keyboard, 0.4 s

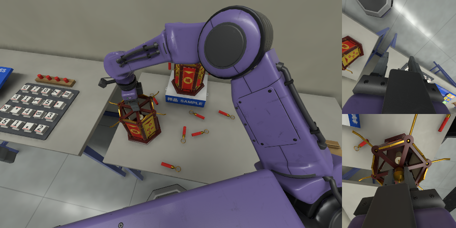R -152 495 365, 2 100 1, 18 1 -98, 29. L -474 391 103, 0 100 0, -97 0 -24, 56. Base. Head -14 57. Camera 714, 0 84 54, 100 0 0

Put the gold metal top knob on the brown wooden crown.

R> z10
